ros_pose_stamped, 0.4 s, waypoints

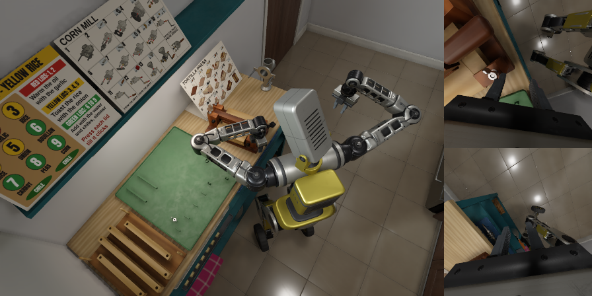R 310 -331 217, 0 1 -100, -91 -42 0, 34. L 296 114 113, 1 0 -100, -100 -3 -1, 50. Base. Camera -319 384 1279, 50 -6 -87, -28 -95 -9
right_pose: {position: {x: 0.3105, y: -0.3306, z: 0.2167}, orientation: {x: -0.842, y: 0.539, z: 0.002, w: 0.003}}
right_gripper: {position: 0.0337}
left_pose: {position: {x: 0.2963, y: 0.1141, z: 0.1127}, orientation: {x: -0.719, y: 0.695, z: -0.005, w: 0.003}}
left_gripper: {position: 0.0498}
base: {forward: 0.0000, left: 0.0000, turn_left: 0.000}

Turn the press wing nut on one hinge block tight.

right_pose: {position: {x: 0.3105, y: -0.3303, z: 0.2168}, orientation: {x: -0.842, y: 0.539, z: 0.002, w: 0.003}}
left_pose: {position: {x: 0.3250, y: 0.1299, z: 0.1121}, orientation: {x: -0.751, y: 0.660, z: 0.001, w: 0.002}}
